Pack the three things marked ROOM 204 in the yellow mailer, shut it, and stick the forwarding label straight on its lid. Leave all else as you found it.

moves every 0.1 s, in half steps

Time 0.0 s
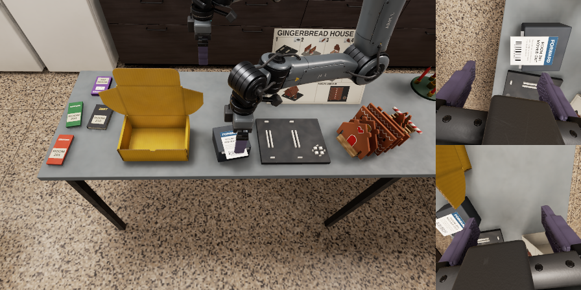C557 R490636438500600500497500600094e551605500 L517652363500600500498500600094e600608396

hold
hold
Re487498510
Re480496515
Re479496513
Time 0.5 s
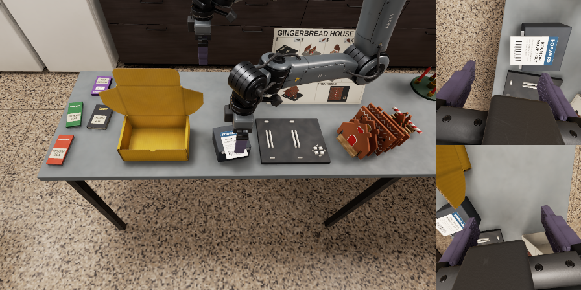C557 R490636438500600500497500600094e549605501 L517652363500600500498500600094e600607396

hold
Re489498506
hold
hold
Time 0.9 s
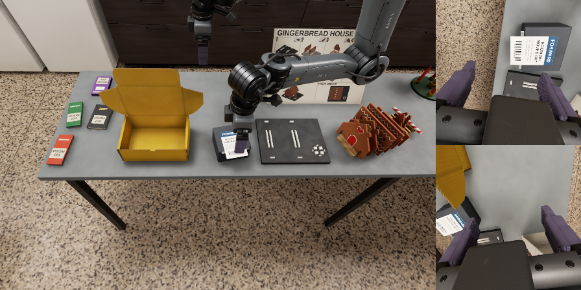C557 R490636438500600500497500600094e547605503 L517652363500600500498500600094e600608396

hold
hold
B502501505
B505504513
B508507523
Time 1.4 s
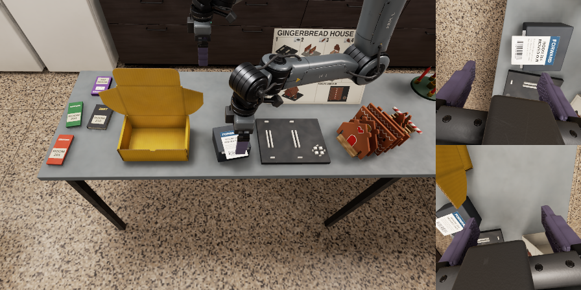C557 R489636436500600500496500600094e545605501 L518652361500600500496500600094e600608396

B512510532
B515512541
B518515549
B520517557
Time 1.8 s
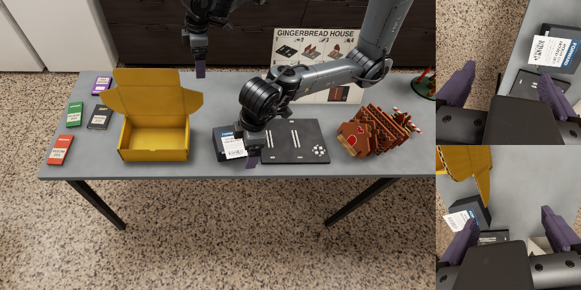C557 R486636419500600500484500599094e534604491 L524652348500600500484500599094e602608392

B522519563
B524521568
B526522573
B527523576
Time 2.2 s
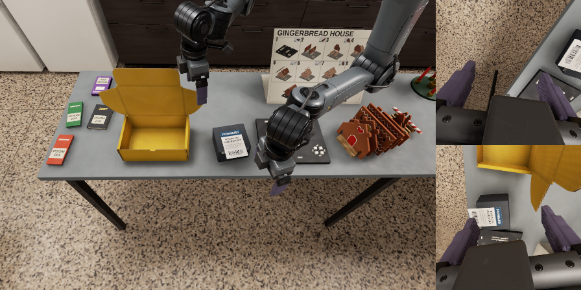C557 R486636394500600500466500594094e518604469 L536652331500600500467500594094e604608387

B527525578
B528525580
B528525581
B527524579
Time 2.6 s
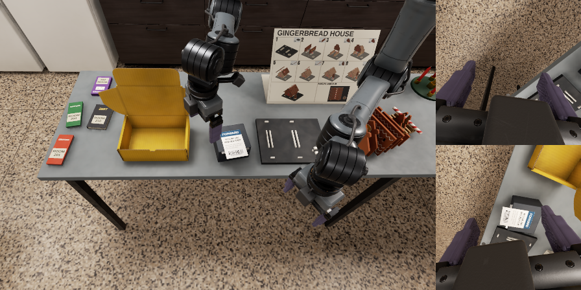C557 R493636360500600500445500583094e505604441 L556652310500600500445500584094e609608382

B527524576
B526523573
B524521569
B522519563
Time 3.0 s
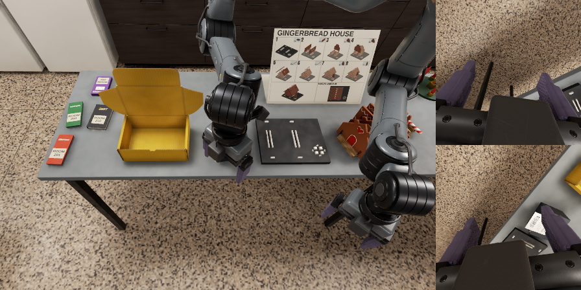C557 R506636330500600500427500568094e500604412 L579652296500600500428500569094e615608378

B520517556
B518515549
B515512542
B512510533
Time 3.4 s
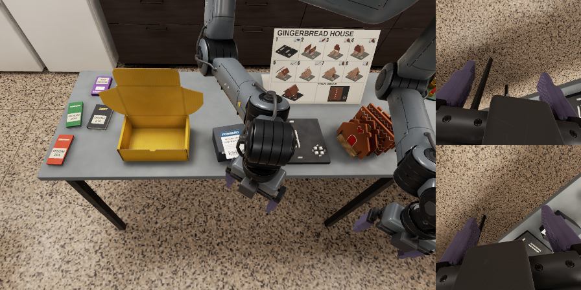C557 R522636309500600500416500554094e500604393 L600652289500600500416500555094e619608377

B508507524
B505504514
hold
hold
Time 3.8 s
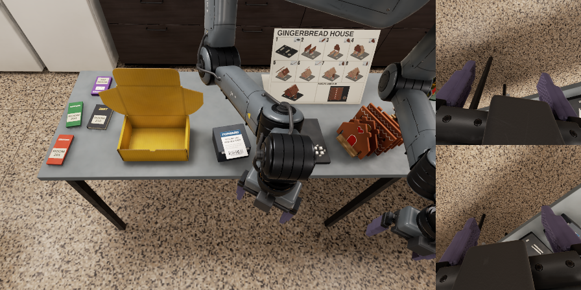C557 R527636304500600500413500550094e501604386 L605652288500600500414500551094e620608376

hold
hold
hold
R489520510500506500460
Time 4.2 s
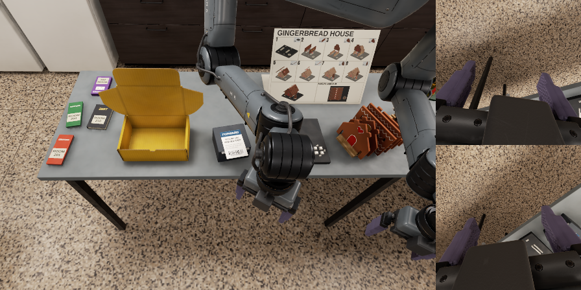C557 R526636305500600500414500551094e501605387 L605652288500600500414500551094e620608376

R475542522500514500460
R463562534500520500460
R456572540500524500500
R453580543500526500460
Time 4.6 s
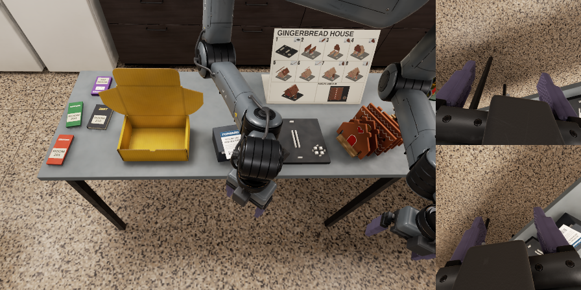C557 R518650312500600500423500564065e499608396 L605652288500600500414500551094e620608376

R450582544500526500463
R450582544499526502500
R450582544499526502500
R448576545500526500500
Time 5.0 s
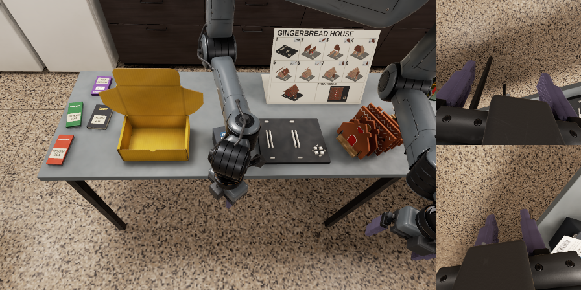C557 R508666320500600500435500576036e501610408 L605652288500600500414500551094e620608376

R441566546500528500500
R427544549499528502500
R416522553499528502500
R414506558500528500500
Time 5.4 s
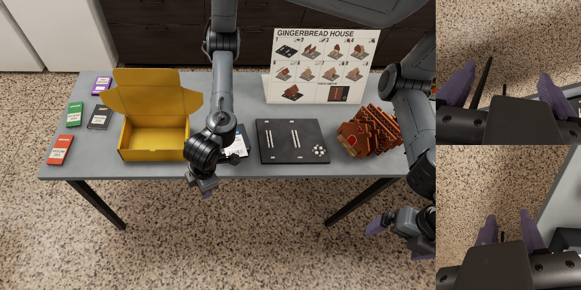C557 R490677333500600500456500590036e505611418 L605652288500600500414500551094e620608376

R419498565500528500500
R429496574500526500500
R436496581500526500500
R441496586502526501500
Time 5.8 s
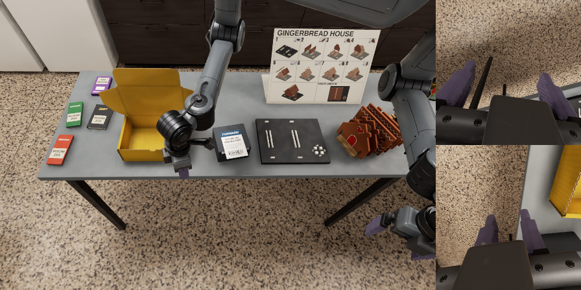C557 R474676349501600500475501597036e509610428 L605652288500600500414500551094e620608376

R443498586501526503500
R444498583499526502500
R449498578500524500500
R458498560502518501500
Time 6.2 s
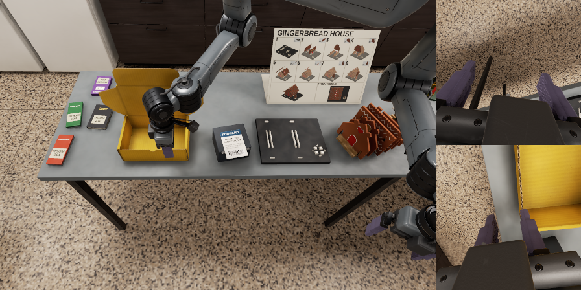C557 R462675367500600500493500600036e516608434 L605652288500600500414500551094e620608376

R471498542502512501500
R484500521
R495500507500502500500
hold
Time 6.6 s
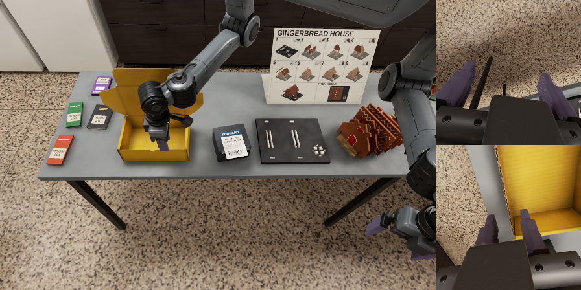C557 R459675371500600500497500600036e519608435 L605652288500600500414500551094e620608376

hold
R501518498
R499536497
R499544497
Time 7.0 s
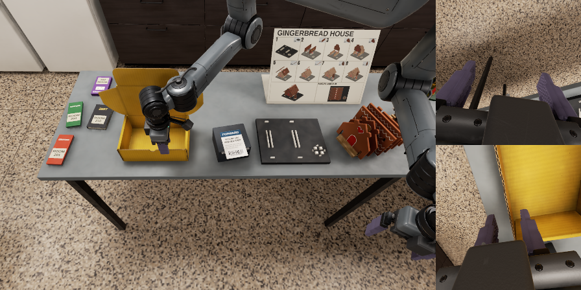C557 R459680370500600500497500600036e520608432 L605652288500600500414500551094e620608376

R500546500
R500542500
R500532500
R500516500
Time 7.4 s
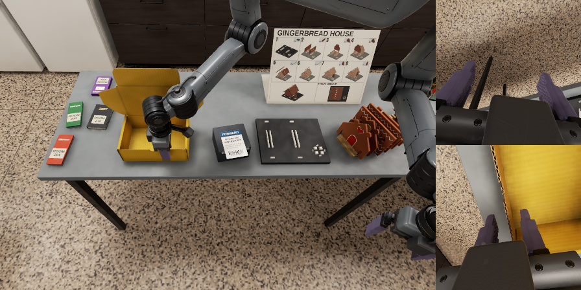C557 R459688371500600500497500600036e523608426 L605652288500600500414500551094e620608376

hold
R500500500
R500500500500500500464
hold
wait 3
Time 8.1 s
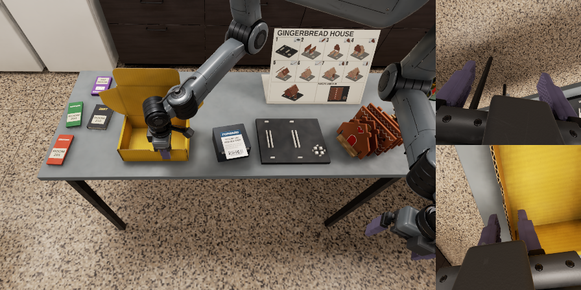C557 R459688371500600500497500600022e523608426 L605652288500600500414500551094e620608376

hold
hold
hold
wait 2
R506500507500492500500
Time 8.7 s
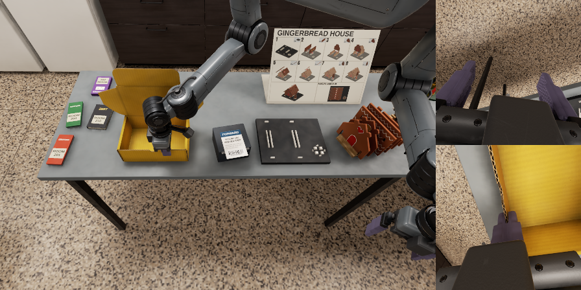C557 R459688371500600500497500600002e523608426 L605652288500600500414500551094e620608376

R512500512500482500500
R519500517500474500500
R520500520500472500500
R520500520500472500500
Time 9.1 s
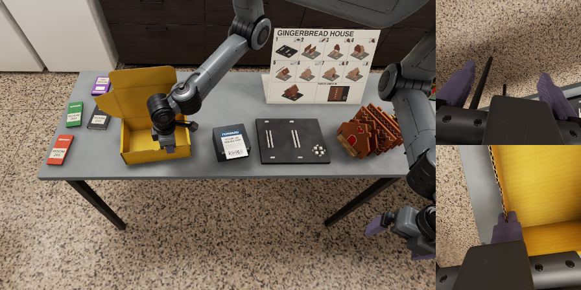C557 R462688374500600500480500598002e526607430 L605652288500600500414500551094e620608376

R520500520500472500500
R519500521500470500500
R519500521500470500500
R516500522500470500500
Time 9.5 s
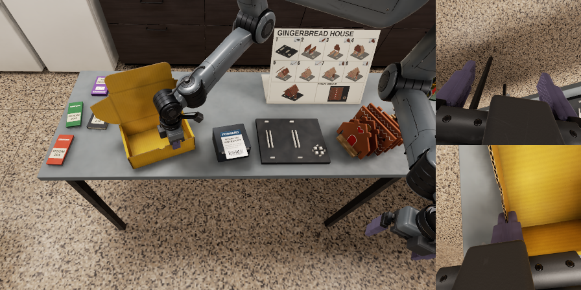C557 R467688378500600500458500591002e530605436 L605652288500600500414500551094e620608376

R514500523500470500500
R513500525500472500500
R513500525500472500500
R514500523500472500500
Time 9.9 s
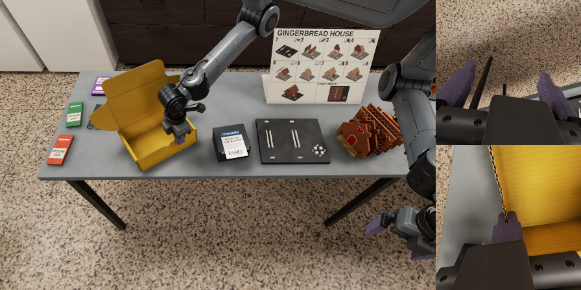C557 R470688384500600500439501579002e533602440 L605652288500600500414500551094e620608376

R511500524502472501500
R509500526502470501500
R506500527500470500500
R506500527500472500500
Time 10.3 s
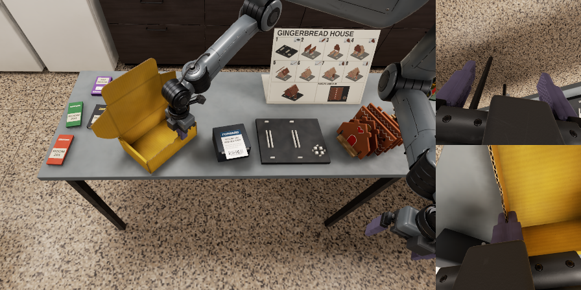C557 R472688389500600500423500564002e535600445 L605652288500600500414500551094e620608376

R506500527500472500500e501490527
R505500528500470500500
R503500528500470500500
R503500523500472500500
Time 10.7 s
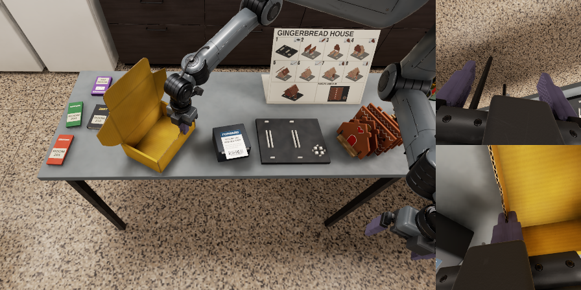C557 R473688395500600500411500545002e535598450 L605652288500600500414500551094e620608376

R500500524499472502500
R499500528499470502500
R497500527500470500500
R496500524500472500500
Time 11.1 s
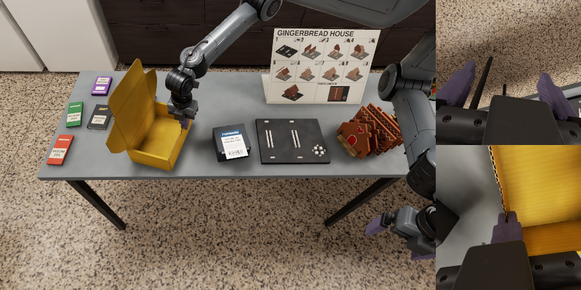C557 R473688401500600500403500524002e535596453 L605652288500600500414500551094e620608376

R494500524500472500500
R495500526500472500500
R494500524499470502500
R492500523499470502500
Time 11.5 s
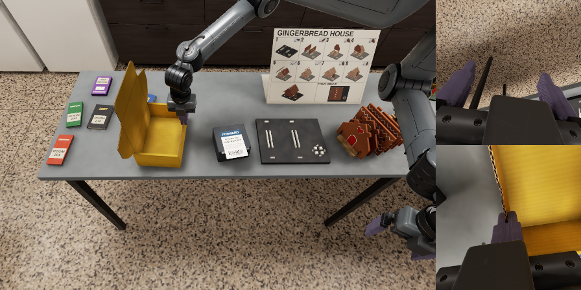C557 R472688406500600500400500505002e534595457 L605652288500600500414500551094e620608376

R490500522500472500500
R489500521498472499500
R489500519498472499500
R489502519500470500500
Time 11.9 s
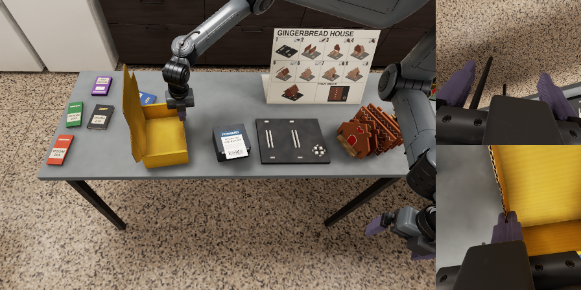C557 R469688411500600500402500480002e531595460 L605652288500600500414500551094e620608376

R487502520500470500500
R488500519500472500500
R486500518500472500500
R485500515500470500500
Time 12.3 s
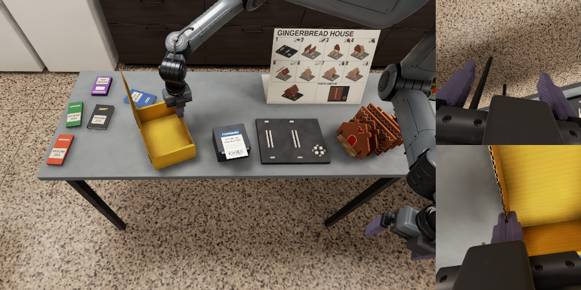C557 R466688415500600500409500458003e525594464 L605652288500600500414500551094e620608376

R483500514500470500500
R483500514500470500500
R484500513499472502500e476494516
R486500511499476502500
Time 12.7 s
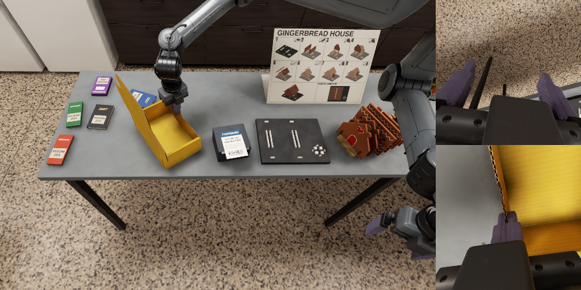C557 R463688418500600500421500439002e519593468 L605652288500600500414500551094e620608376

R490500509498482499528
hold
R498502499500498500500
hold
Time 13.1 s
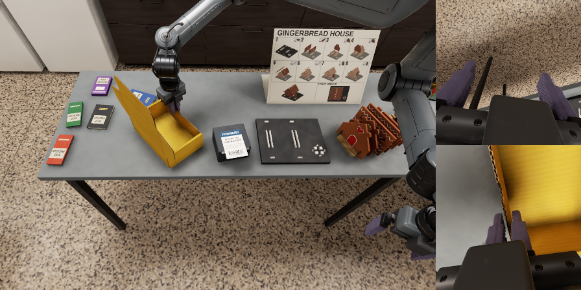C557 R461688419500600500426500433014e516592469 L605652288500600500414500551094e620608376

hold
hold
hold
hold
R500474500
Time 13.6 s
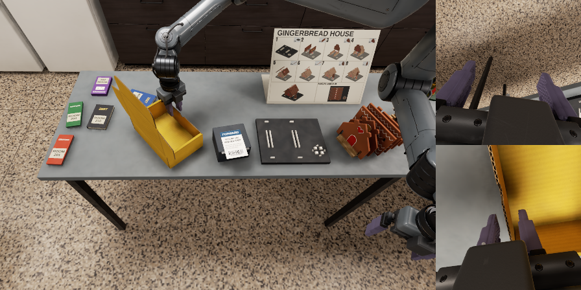C557 R461689419500600500426500433030e516592469 L605652288500600500414500551094e620608376

R497450503500498500540
R478442516500494500540
R455448533500486500540
R433466549500480500540
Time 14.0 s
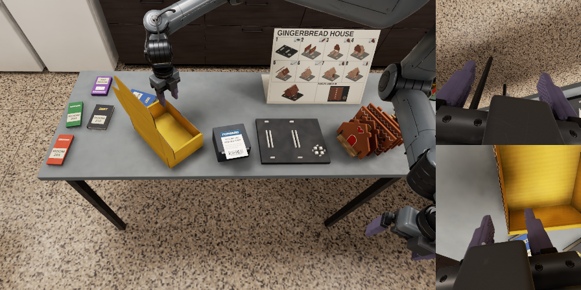C557 R455676424499600500431499427055e515593469 L605652288500600500414500551094e620608376

R420488559500476500540e416478538
R415500559501474498532e409472539
R412506558501474498500e420478524
R410516551500474500500
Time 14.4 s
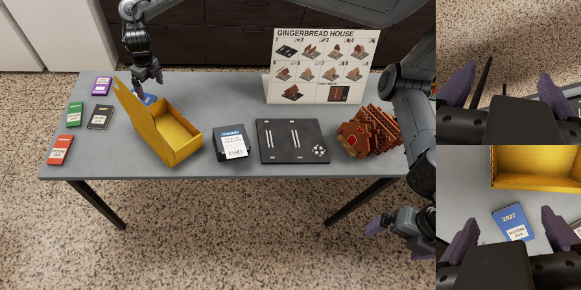C557 R438676435500600500445500417094e497588476 L605652288500600500414500551094e620608376

R414524548500474500500
R417526547500476500500
R424526545499478502500
R442522538501482503500
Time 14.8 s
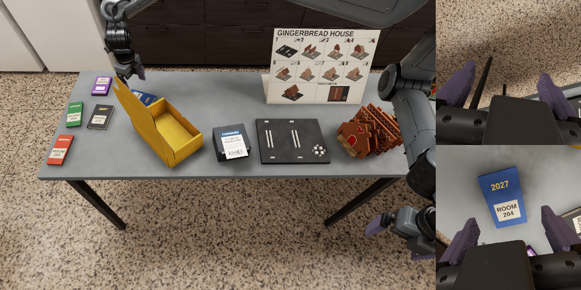C557 R418683446500600500463500407094e481585475 L605652288500600500414500551094e620608376

R459514528501486503500
R479506513
R494502504500498500500
hold
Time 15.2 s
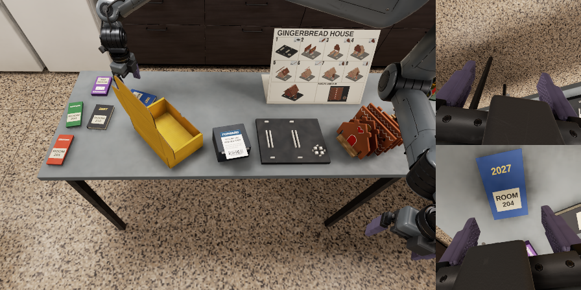C557 R414684449500600500467500405094e476583475 L605652288500600500414500551094e620608376

hold
R511520496e512512492
R523542492
R529560489
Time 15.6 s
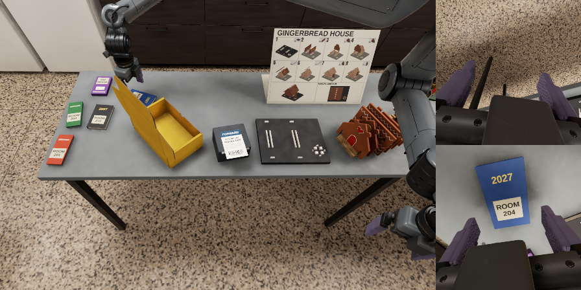C557 R417690447500600500467500405094e478585473 L605652288500600500414500551094e620607376

R524566491
R514560493
R505546498
R500522500
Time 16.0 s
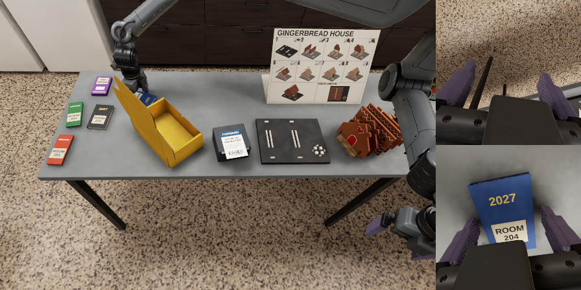C557 R420702446500600500467500406094e478589469 L605652288500600500414500551094e620607376

hold
R500500500
R500500500500500500494
hold
hold
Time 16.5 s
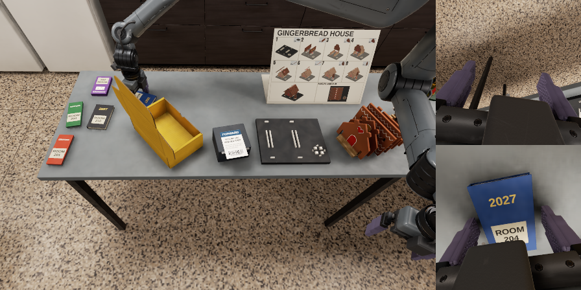C557 R420702446500600500467500405094e478589469 L605652288500600500414500551094e620607376

hold
R499500502500500500494
hold
R500500500500500500494
